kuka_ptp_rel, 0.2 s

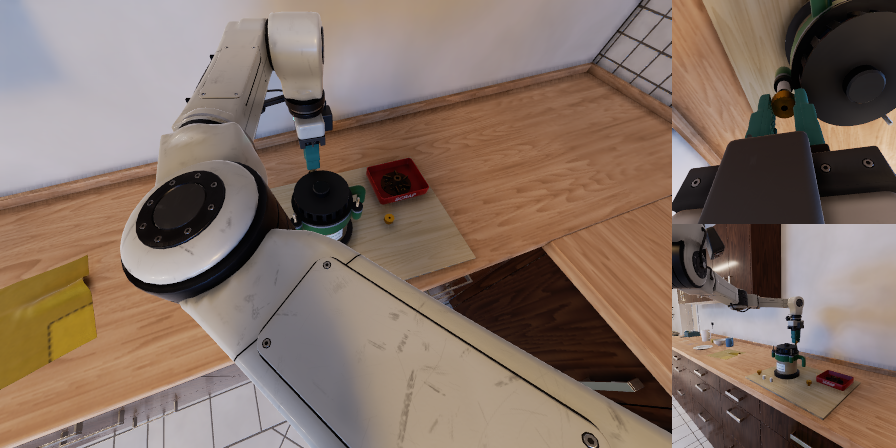R joints -46 80 85 61 -79 -89 76, 923 129 199, 0 0 -100, -100 1 0, 23. Torso joints 589. Base. Head -14 59. Camera 508 178 600, 50 -13 -86, -25 -97 0

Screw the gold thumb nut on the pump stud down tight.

PTP_REL {A1 -0.01, A2 0.07, A3 0.16, A4 -0.04, A5 -0.18, A6 0.14, A7 25.40}
GRIP(0.2)
